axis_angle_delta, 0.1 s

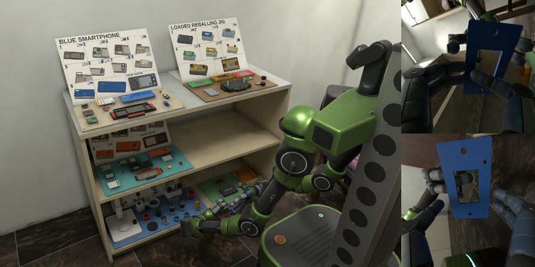R 434 185 241, 0 95 -31, 34 -29 -89, 81, tips 0 -49 146, 12 49 147, -12 49 147. L 457 208 271, 1 -94 33, 34 -31 -89, 6, tips 0 12 129, 12 -11 130, -12 -11 130. Base. Camera -451 922 1365, 73 -45 -52, -53 -85 0

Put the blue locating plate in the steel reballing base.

right position: 0.0 0.5 -0.2; rotation: -0.93 -0.29 -0.23 0.1; gripper: 8.1; thumb: 0.0 0.0 0.0; index: 0.0 0.0 0.0; middle: 0.0 0.0 0.0
left gripper: 0.0; thumb: 0.0 -0.7 -0.4; index: 0.0 0.5 -0.3; middle: 0.0 0.5 -0.3
base: 0.0 0.0 0.0
